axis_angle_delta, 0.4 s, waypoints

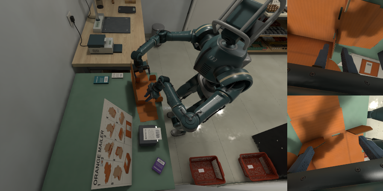R 495 -125 92, -25 -3 -97, -96 -9 25, 107. L 486 102 86, 48 5 -88, -9 100 0, 30. Base. Camera 595 600 901, -9 -54 -84, -99 9 5

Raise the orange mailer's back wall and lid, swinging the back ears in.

right position: -0.3 0.1 -0.8; rotation: -0.10 0.97 0.23 2.2; gripper: 10.8
left position: -10.6 -0.9 0.9; rotation: 0.09 -1.00 0.00 17.7
base: 0.0 0.0 0.0
